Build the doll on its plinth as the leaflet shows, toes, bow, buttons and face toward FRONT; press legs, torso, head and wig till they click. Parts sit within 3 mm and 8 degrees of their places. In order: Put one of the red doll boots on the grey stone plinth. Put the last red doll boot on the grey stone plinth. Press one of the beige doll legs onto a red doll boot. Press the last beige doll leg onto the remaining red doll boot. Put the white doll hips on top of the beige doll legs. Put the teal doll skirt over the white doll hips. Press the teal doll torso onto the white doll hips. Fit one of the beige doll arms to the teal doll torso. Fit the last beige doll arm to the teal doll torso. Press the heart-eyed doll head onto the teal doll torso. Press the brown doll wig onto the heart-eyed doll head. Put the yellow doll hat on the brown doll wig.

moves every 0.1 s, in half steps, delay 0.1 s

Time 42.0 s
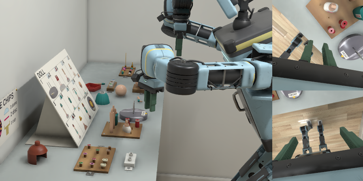C517 R546594715501600500507500600110e548575784 L514639657500600500450501586025e533586582

B538497485
B528498489
B515499493
hold
hold
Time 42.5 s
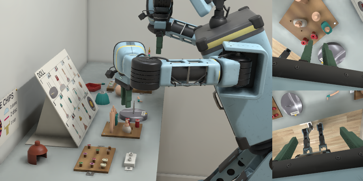C517 R529594722501600500513500599110e535575791 L494639665500600499454501589025e509586590

hold
hold
hold
hold
hold
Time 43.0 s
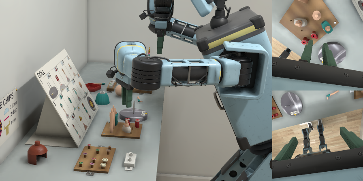C517 R530594722501600500513500599110e535575790 L495639665500600500454500589025e510586590

L505514491
L507530482
L507538482500498500500
L504534488
L502520494
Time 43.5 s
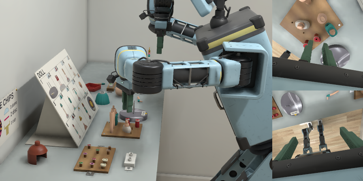C517 R530594722501600500513500599110e535575791 L496644662500600500454500589025e511589587

hold
hold
hold
L500516503
L500532503500498500500
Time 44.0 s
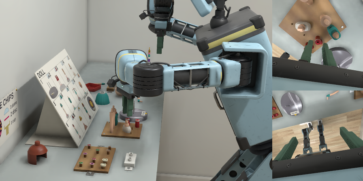C517 R530594722501600500513500599110e535575791 L496648662500600500453500589025e511591587

L500536500
L500528500
L500516500
hold
hold
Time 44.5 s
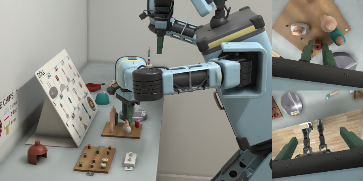C517 R530594722501600500513500599110e535575791 L496654662500600500453500588025e511594587

L500500500499500502475
hold
hold
hold
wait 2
R490498513499492507500e513492518 L500484500
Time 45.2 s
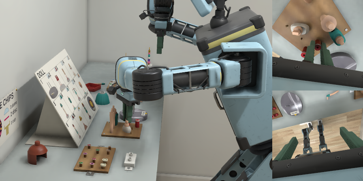C517 R530594722501600500513500599110e535575791 L496654662499600499453500588015e511594587

R479494529499484514500e530484537 L500466503500502500500
R467490548497474523500e549482557 L503448515500516500500
R454488561496464530500e569484573 L506438531501536498500
R449488567495458535500e584490580 L511448550501560498500
R449484567495458535500e583504572 L513460567502578501500
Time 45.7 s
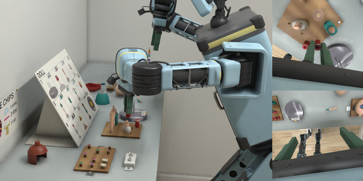C517 R521592733482598495489503599110e551572806 L497643666500600500471500596015e509588592

R453492562497460533500e575526563 L514466570500584500500
R459506554498466529470e566538552 L515470571500584500500
R474520533498478519500 L514468572502586501500
R491528511 L515472568500584500500
R498518499 L513480561501574498500
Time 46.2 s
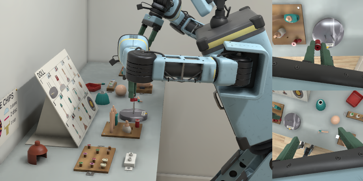C517 R512593747462591484461500592095e565578817 L501634684499600500542500591015e505584607

L511496550503562500500
R500502500500500500500 L508516529502538501500
L501528511500514500500
L499520502500502500500
hold
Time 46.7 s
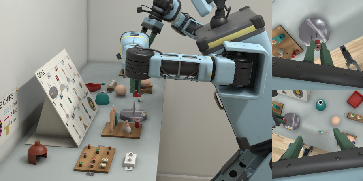C517 R511595747461591484461500592080e566579818 L504635695500600500578500562015e505585618

hold
L500500500500500500500
L500502500
L498508499
L498514499499498502500
L498514499497496500500
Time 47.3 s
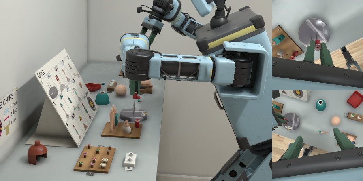C517 R511595747461591484461500592080e566579818 L504636695500600500578500562015e505586618

L500514500
L500514500500500500500
L500512500
Le500494500
hold
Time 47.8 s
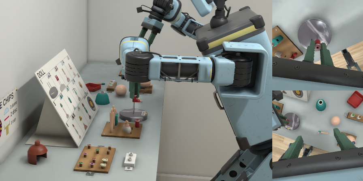C517 R511595747461591484461500592080e566579818 L503640695500600499577501563015e505588619

hold
hold
L500516500
L500532500
R500500500 L500540500
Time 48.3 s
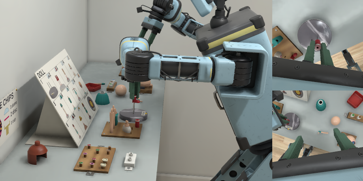C517 R511595747461591484461500592080e565579818 L503641695500600499577501563015e505587619

L500542500
L502534501
L500522500
L500510500
L500502500500500500510
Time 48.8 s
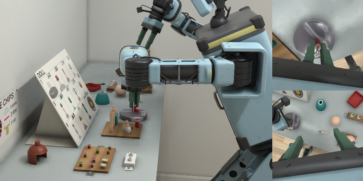C517 R511595747461591484461500592080e565579818 L503651695500600499577501563015e505593619

L500500500500500500508
hold
hold
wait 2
L500484500
L500468500500500500503
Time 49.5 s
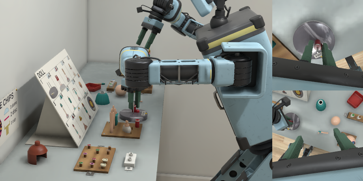C517 R511595747461591484461500592080e565579818 L503651695500600499577501563023e505593619

L500446497500496500500
L502436491500490500500
L502452471500464500500
L504480447500438500500
L505498433500424500500
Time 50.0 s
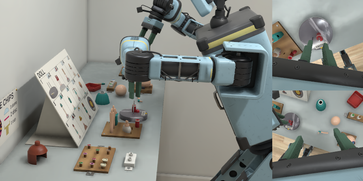C517 R511595747461591483461500592080e566579818 L504638692499600499569501573026e505586616

L506506431498420499500
L506508431500418497500e513498429
L508506429501416498500
L506504428500416500500
L506508431498418499500
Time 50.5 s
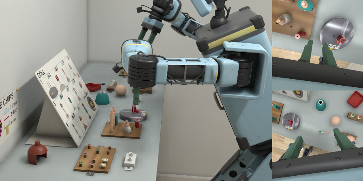C517 R511595747461591483461500592080e566579818 L505639673500600500500500600026e508586596

L505516443498430499500
L505524455498446499500
L503530474500470500500
L499530492500490500500
L500520500
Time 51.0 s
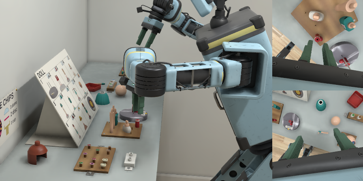C517 R511595747461591484461500592080e566579818 L506644659500600500446500584026e513589582

R500500500
L500500500
hold
L500502500
L500516500499498502500
L500530500
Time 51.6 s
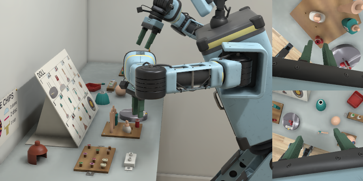C517 R511595747461591484461500592080e565579818 L506647659500600500445500584026e513591582

L500534500e499510504
L498530499499500502500
L498516499
hold
hold
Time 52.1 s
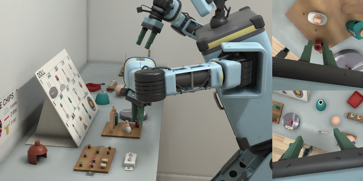C517 R511595747461591484461500592080e565579818 L506654659499600499444500583026e512593583

L500500500500500500474
hold
hold
hold
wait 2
L500484500
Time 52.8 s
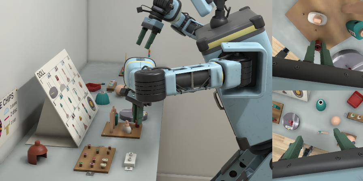C517 R511595747461591484461500592080e565579818 L506654659499600499444500583015e513593583

L500466503500502500500
L498448512500518500500
L497442523500538500500
L494452536500560500500
L493468548501578498500
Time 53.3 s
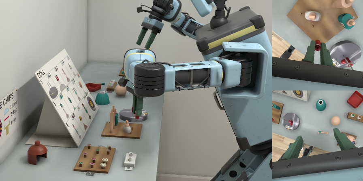C517 R511595747461591484461500592080e565579818 L506644661498600499457500590015e511588585

L493474551501586498500
L493474553500586500500e483482553
L494474552500586500500e486482550
L494474552502588501500e488486547
L493476551503586500500
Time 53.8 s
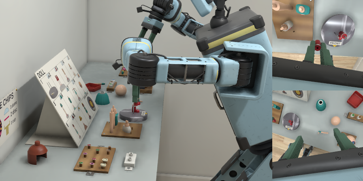C517 R511595747461591484461500592080e565579818 L504636675499600499534501594015e507584599

L493476551500584500500
L494486546500576500500
L496500537500564500500
L497518520502538501500
L498528506502514501500
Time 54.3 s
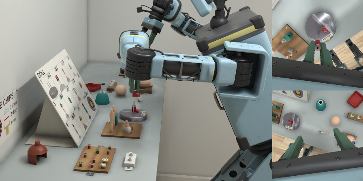C517 R511595747461591484461500592080e565579818 L503632688500600500589500546015e505583612

L500522500
hold
L500500500500500500500
L500500500
hold
L502508501500504500500
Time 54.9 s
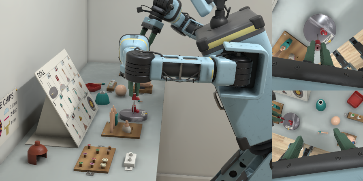C517 R511595747461591484461500592080e565579818 L503636689500600500591500541015e505586612

L500514503499506502500
L500516503499504502500
L500514500
L501512498
L500510500
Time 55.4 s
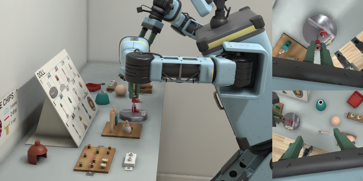C517 R511595747461591484461500592080e565579818 L503639689499600500593501538015e505587613

L500508500
hold
hold
hold
L500514500
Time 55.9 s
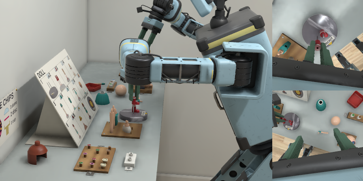C517 R511595747461591484461500592080e565579818 L503640689499600500593501538015e505588613

L500530500
L500540500
L500542500
L500534500
L500522500
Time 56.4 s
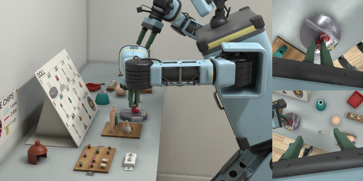C517 R511595747461591484461500592080e565579818 L503649689499600499593501538014e505593613

L500510500
L500504500500500500510
L500500500500500500508
hold
hold
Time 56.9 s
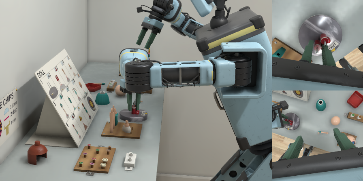C517 R511595747461591484461500592080e565579818 L503651689499600500593501538022e505594613

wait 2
L500486500
L500468500
L498446499e499464502
L496430492500498500505
L482434468500488500500
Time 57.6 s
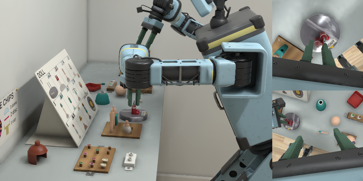C517 R511595747461591484461500592080e565579818 L502645689499600500593501538022e505590613

L466448440500476500500
L454460417500468497500
L449464410501464498500
L448468408500464500500
L450472412500466500500
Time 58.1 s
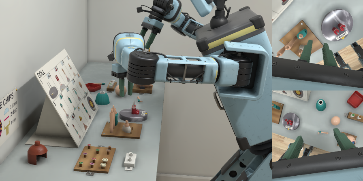C517 R511595747461591484461500592080e565579818 L493630672500600500581500558027e507583597

L456486424498470499500e521488448
L468502441498478499500
L481518467500488500500
L492528488500494500500
L498518499
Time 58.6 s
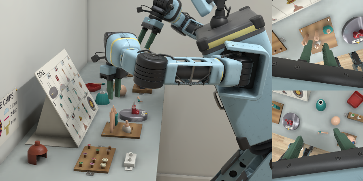C517 R511595747461591484461500592080e566579818 L483628654500600500565500576027e512582584

hold
hold
L502518501499502502500
L503536502498502503500
L503548500
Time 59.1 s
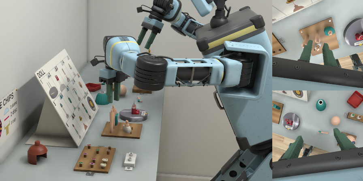C517 R511595747461591484461500592080e566579818 L483632654500600500565500576027e512584584

L501550498
L500544500
L500532500
L500516500
hold
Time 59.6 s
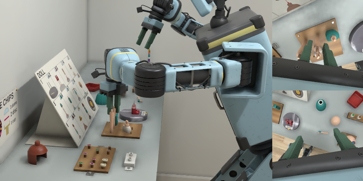C517 R511595747461591484461500592080e565579818 L483644654499600499565501576027e512590583

hold
L500500500500500500472
hold
hold
hold
hold
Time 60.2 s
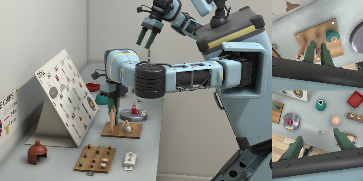C517 R511595747461591484461500592080e565579818 L483644654499600499565501576015e512590583

hold
L500484500
L500464500
L502438507
L508422516500502500500
L519420541500506500500e487454536
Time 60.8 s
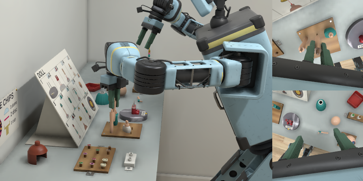C517 R511595747461591484461500592080e565579818 L483634655499600499565501576015e512587584

L533430567500508497500
L543454591501510498500
L549476603500514500500
L553488606500514500500
L550492604501512498500
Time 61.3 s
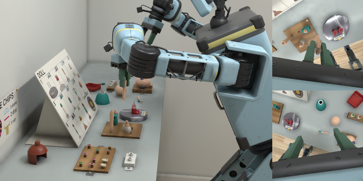C517 R511595747461591484461500592080e565579818 L494621677499600499573501569015e507578600

L544502589501512498500e492492581
L536514570501510498500e496500563
L520524539e498508532
L507532513503502500500
L500520500
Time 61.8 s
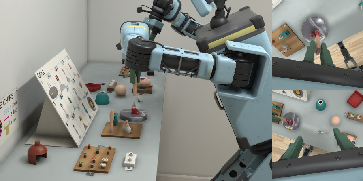C517 R511595747461591484461500592080e565579818 L504625695500600500578500563015e505578619

hold
hold
hold
L500506500499502502500
L498514499
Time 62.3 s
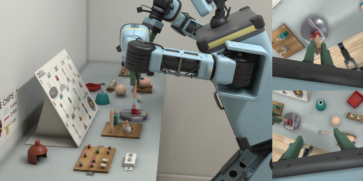C517 R511595747461591484461500592080e565579818 L504626695500600500578500562015e505579619

L500516500499502502500
L500514500
L500512500
L500510500
L500506500
